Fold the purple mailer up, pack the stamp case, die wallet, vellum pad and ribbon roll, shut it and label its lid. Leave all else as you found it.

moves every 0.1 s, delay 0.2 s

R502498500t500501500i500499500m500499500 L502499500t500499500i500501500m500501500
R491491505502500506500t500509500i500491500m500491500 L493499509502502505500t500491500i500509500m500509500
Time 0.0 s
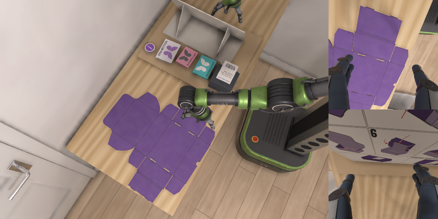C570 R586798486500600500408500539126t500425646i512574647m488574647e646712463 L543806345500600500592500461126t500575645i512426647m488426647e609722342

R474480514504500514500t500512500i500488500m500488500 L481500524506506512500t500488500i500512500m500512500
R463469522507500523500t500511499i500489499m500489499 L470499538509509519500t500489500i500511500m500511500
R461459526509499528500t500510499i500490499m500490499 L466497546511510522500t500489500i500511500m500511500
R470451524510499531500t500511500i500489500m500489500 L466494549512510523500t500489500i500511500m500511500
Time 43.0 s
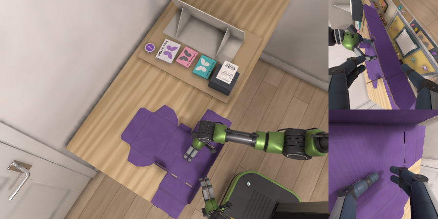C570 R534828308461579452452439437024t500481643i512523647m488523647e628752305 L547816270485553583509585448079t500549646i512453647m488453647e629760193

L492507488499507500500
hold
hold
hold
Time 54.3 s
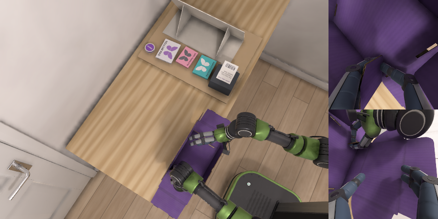C570 R537785316411543485458410492080t500451645i512547647m488547647e659761299 L520831290495590543508543410000t500501641i512488647m488488647e583752227

R465508523m500502499
R466512523
R468515521
R477512515m500502500
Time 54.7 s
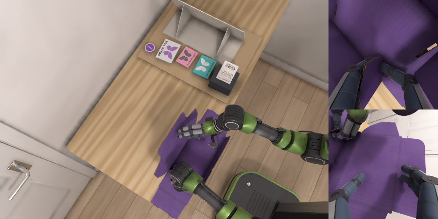C570 R525785324410542485459409493079t500451645i512547647m488546647e648759304 L520831290496590543508543410000t500501641i512488647m488488647e583752227

R489507507m500500501
R510498495
R529491484500499499500m500499500
R545492479501497497500
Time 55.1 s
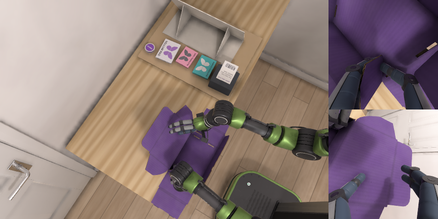C570 R518788329411542485459409493080t500451645i512547647m488549646e640756307 L520831290495590543508543410000t500501641i512488647m488488647e583752227

R553497480501494495500
R557503483501492494500
R558506487501491493500
R558507493501491494500
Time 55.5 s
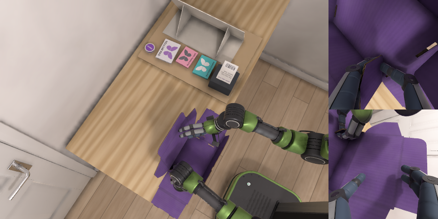C570 R531785323412544483456410491079t500451645i512547647m488548646e651760303 L520831290495590543508544410000t500501640i512488647m488488647e583752227

R559508499501491495500
R559510502501490495500
R559513504501490496500
R555522504501491497500
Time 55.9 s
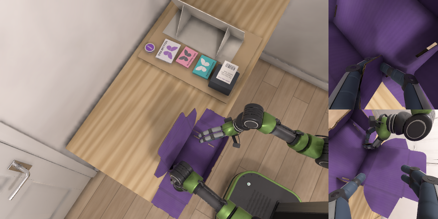C570 R552786319417551475452414485079t500451645i512547647m488548646e666762298 L520831290495590543508543410000t500501640i512488647m488488647e583752227

R551531503501493498500
R546540502500494498500
R541544502500496499500
R524547502500497499500
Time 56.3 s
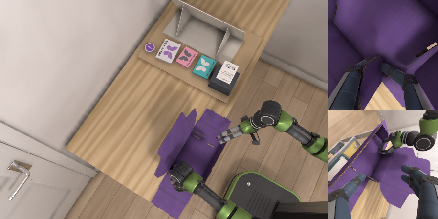C570 R572793320422554467451416478079t500451645i512547647m488548646e678761291 L520831290495590543508543410000t500501641i512488647m488488647e583752227

R505548501
R492550500
R487547500
R490534501
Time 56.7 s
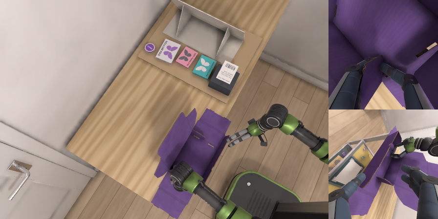C570 R583808320424554464451416476079t500451645i512547647m488548646e684760285 L520831290495590543508544410000t500501641i512488647m488488647e583752227

hold
hold
R497503501
hold
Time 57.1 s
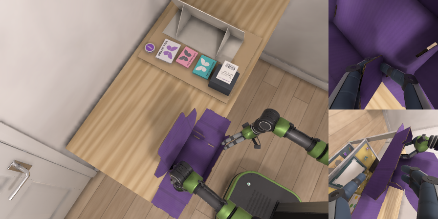C570 R580820320424554464451416476079t500451645i512547647m488548646e682760287 L520831290495590543508543410000t500501641i512488647m488488647e583752227

hold
R487499512500497500500
R476497522500492500500
R465494526500486500500
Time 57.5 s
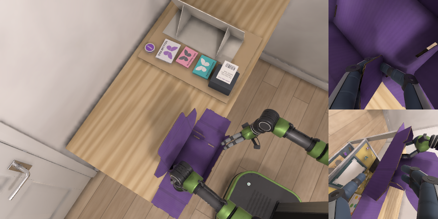C570 R580820320424554464451416476079t500451645i512547647m488548646e682761287 L520831290495590543508543410000t500501641i512488647m488488647e583752227

R460493521499481499500
R457493509500477499500
R456494496500475499500
R460497483500476500500
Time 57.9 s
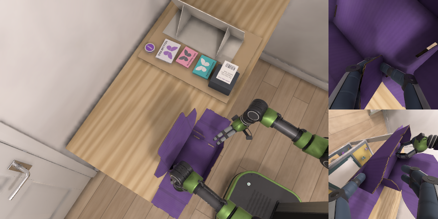C570 R569818327431554451456416469080t500451645i512547647m488548646e670762296 L520831290495590543508543410000t500501641i512488647m488488647e583752227

R466499473500478500500
R476503465500481500500
R486506461500484500500t500501500
R498509460500487500500
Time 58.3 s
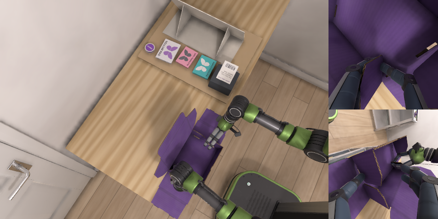C570 R557816320447554435466416457080t500450645i512547647m488548646e654760305 L520831290495590543508543410000t500501641i512488647m488488647e583752227

R506510462500489500500
R507508474t500501500
R503505487499496500500
hold
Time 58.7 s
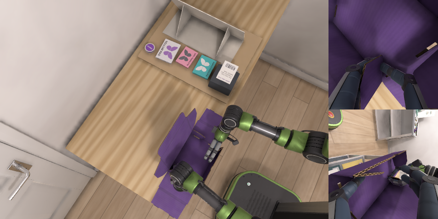C570 R557819307458555428473416452080t500451645i512547647m488548646e652760304 L520831290495590543508543410000t500501640i512488647m488488647e583752227

hold
hold
hold
hold
Rt500501501
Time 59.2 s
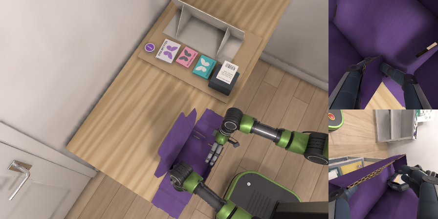C570 R558819305460554426475416452079t500451646i512547647m488548646e653760303 L520831290495590543508543410000t500501640i512488647m488488647e583752227

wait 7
R494499513499504499500t500500499
R489496525499507499500
R490494537500511499500
R496494541500512499500
R506497541500514499500
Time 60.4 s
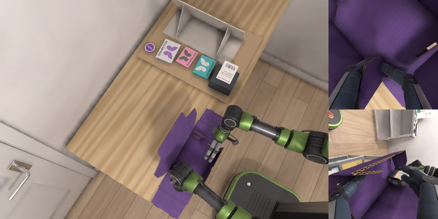C570 R556818309456554428472416453079t500452645i512547647m488548646e652760304 L520831290495590543508544410000t500501640i512488647m488488647e583752227

R512498539500516500500
R513495538500520500500
R512491534500525500500
R520491515500531500500
